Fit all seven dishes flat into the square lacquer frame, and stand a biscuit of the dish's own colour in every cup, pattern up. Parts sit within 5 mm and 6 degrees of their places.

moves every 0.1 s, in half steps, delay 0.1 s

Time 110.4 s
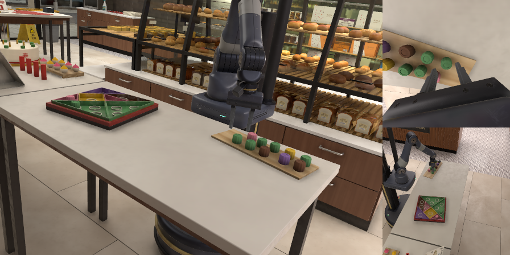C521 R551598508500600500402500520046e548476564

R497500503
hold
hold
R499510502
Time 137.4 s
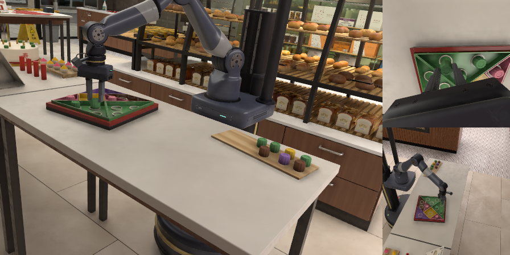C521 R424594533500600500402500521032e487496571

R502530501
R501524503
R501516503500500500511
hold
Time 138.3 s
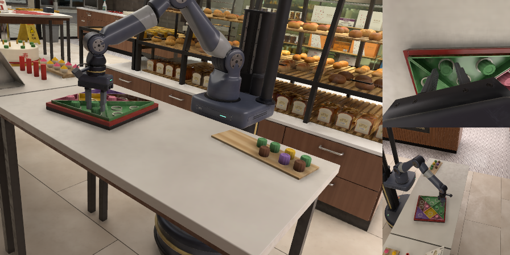C521 R424603533500600500402500521043e485499570

R530448496500498500503
R563454491500494500500
R593474486500490500500
R606488483500490500500
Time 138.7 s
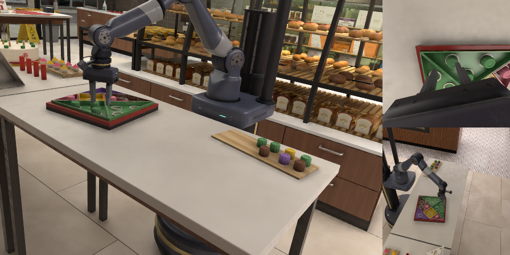C521 R429596532500600500402500520046e491492571

R610494483500490500500
R608498482500490500500
R608498484500490500500
R610498483499490497500
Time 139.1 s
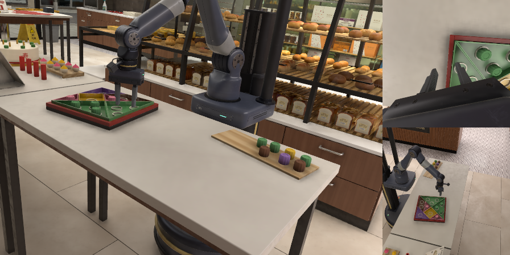C521 R451594527499600500401499512046e505483570

R610498483499490497500
R608498482500490500500
R608498484500490500500
R608500484501490498500
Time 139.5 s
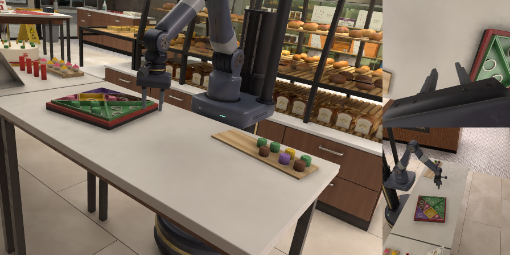C521 R475594523499600500400499505046e517477571

R608500482499490497500
R608498482499492497500
R608498482500492500500
R608498482500490500500
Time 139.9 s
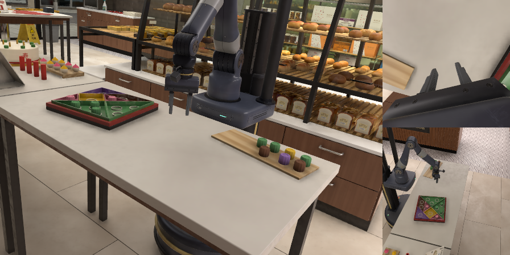C521 R502594518500600500400500497046e528474571

R607500481499490497500
R607500481499490497500
R608498482500490500500
R608498482500490500500
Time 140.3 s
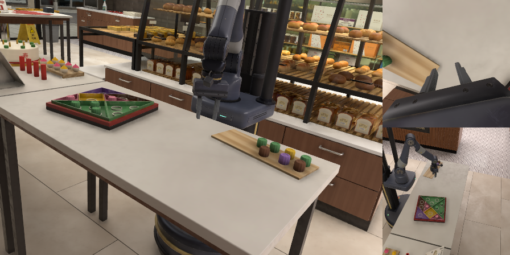C521 R526594514500600500401500489046e538473570

R607498481499490497500
R605500481499490497500
R605502481501490498500
R599504483501490498500
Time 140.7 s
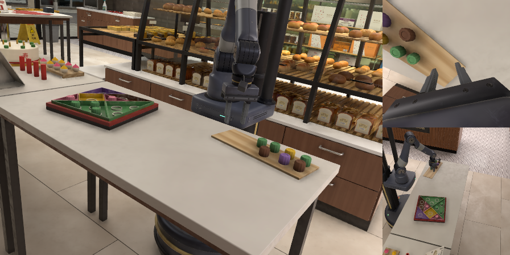C521 R550594509499600500402499482046e547474567

R591508483498492499500
R569516487498494499500
R548520491
R523514497501498498500
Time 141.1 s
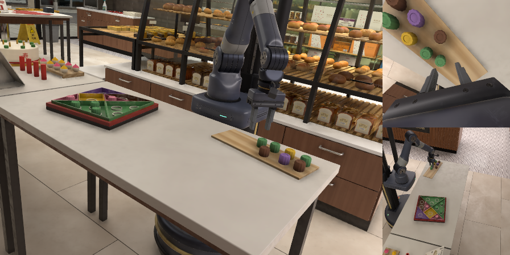C521 R569596506499600500403499476046e556477563

hold
hold
hold
hold
hold
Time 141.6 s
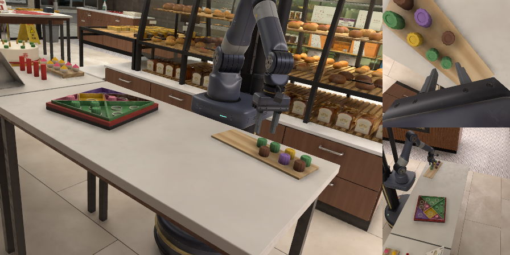C521 R572598505500600500403500475046e557478561

R497498501
hold
R497500501
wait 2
R498510499
R498522499
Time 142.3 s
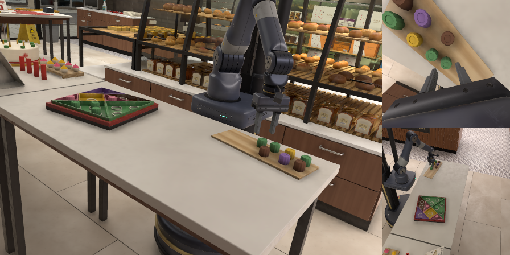C521 R572598505500600500403500475046e557478561

R497526501
R499526502
R499520502
R499514502
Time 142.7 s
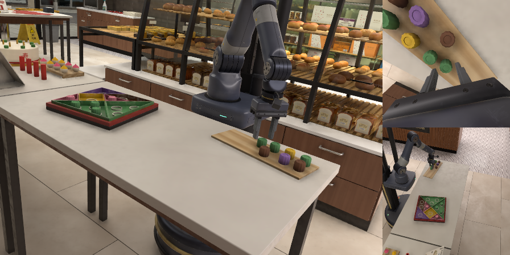C521 R572603505500600500403500475046e558480557

hold
hold
R499498502500500500481
hold
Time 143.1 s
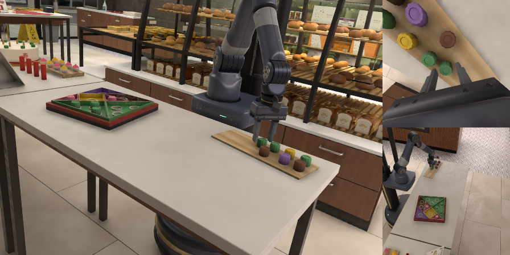C521 R572605505500600500403500475046e558481556

hold
hold
hold
hold
R499468502
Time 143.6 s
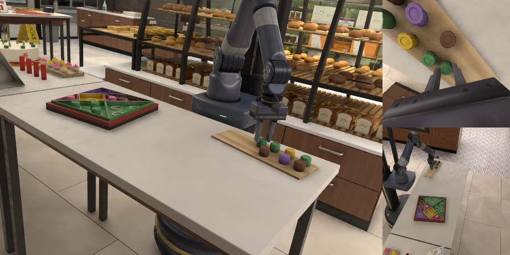C521 R572605505500600500403500475031e558481556

R492438503
R466432513
R434444526
R411464533
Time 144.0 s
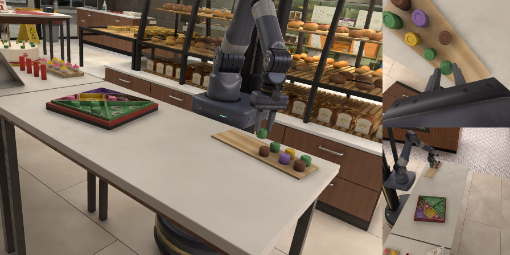C521 R570597505500600500403500475031e555476564

R401482537500500500500
R398494538
R397498540
R397500540
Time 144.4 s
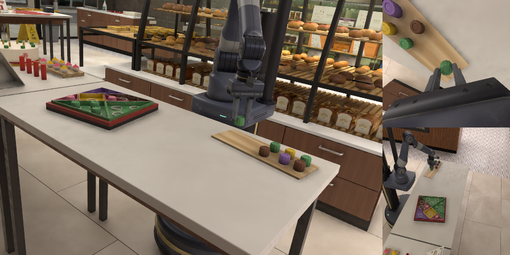C521 R548590513501600500403500475031e546472573

R395500539
R396500537
R398500538
R398500538
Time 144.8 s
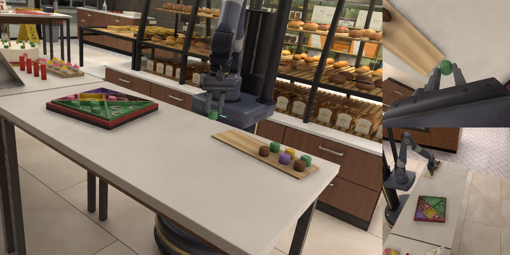C521 R526590522500600500403500475031e539470578

R398500538500500500500
R398500538
R396500537
R396500537
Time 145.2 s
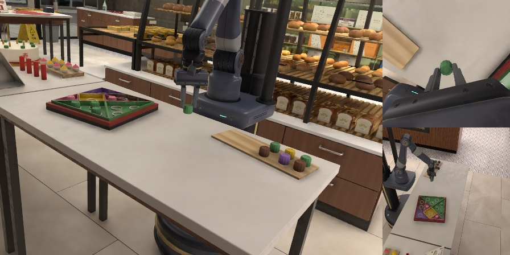C521 R507590529501600500403501475031e531470581

R398500538
R396500537
R396500537
R396500537
